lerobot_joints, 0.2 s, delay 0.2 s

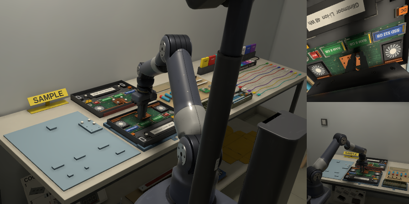R joints 28 56 63 0 61 -28, 561 -263 42, 1 0 -100, -1 100 0, 14. Torso joints 492. Base. Camera -409 768 809, 59 -67 -44, -71 -70 10
{"j1.pos": 27.8, "j2.pos": 55.9, "j3.pos": 63.2, "j4.pos": 0.2, "j5.pos": 60.6, "j6.pos": -28.3, "grip.pos": 13, "t1.pos": 491.6, "forward.pos": 0.0, "left.pos": 0.0, "turn_left.pos": 0.0}

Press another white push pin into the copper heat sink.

{"j1.pos": 27.8, "j2.pos": 55.3, "j3.pos": 63.3, "j4.pos": 0.2, "j5.pos": 61.1, "j6.pos": -28.3, "grip.pos": 13, "t1.pos": 491.8, "forward.pos": -0.1, "left.pos": 0.1, "turn_left.pos": 0.0}
